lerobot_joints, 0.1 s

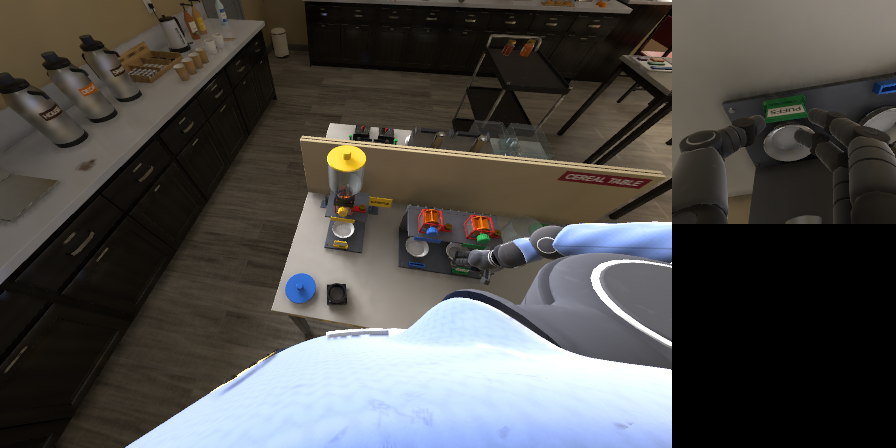R joints 66 98 -122 122 -22 -30 41, 341 -634 69, 26 -8 -96, 59 80 9, 46, tips 0 -36 176, 15 41 178, -15 25 176. Torso joints 865. Base. Head -15 56. Camera 121 -29 929, 54 -14 -83, -26 -97 -1
{"j1.pos": 66.4, "j2.pos": 98.4, "j3.pos": -122.0, "j4.pos": 122.5, "j5.pos": -22.0, "j6.pos": -30.1, "j7.pos": 41.3, "grip.pos": 30, "thumb_x.pos": 0.0, "thumb_y.pos": -36.0, "thumb_z.pos": 176.4, "index_x.pos": 15.2, "index_y.pos": 40.7, "index_z.pos": 178.4, "middle_x.pos": -15.2, "middle_y.pos": 24.9, "middle_z.pos": 175.7, "t1.pos": 865.5, "forward.pos": 0.0, "left.pos": 0.0, "turn_left.pos": 0.0, "pan.pos": -14.9, "tilt.pos": 56.0}

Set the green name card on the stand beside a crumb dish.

{"j1.pos": 66.5, "j2.pos": 100.8, "j3.pos": -120.2, "j4.pos": 124.7, "j5.pos": -24.3, "j6.pos": -30.3, "j7.pos": 41.3, "grip.pos": 37, "thumb_x.pos": 0.0, "thumb_y.pos": -41.0, "thumb_z.pos": 176.4, "index_x.pos": 15.2, "index_y.pos": 44.1, "index_z.pos": 178.5, "middle_x.pos": -15.2, "middle_y.pos": 36.9, "middle_z.pos": 176.7, "t1.pos": 865.5, "forward.pos": 0.0, "left.pos": 0.0, "turn_left.pos": 0.0, "pan.pos": -14.9, "tilt.pos": 56.0}
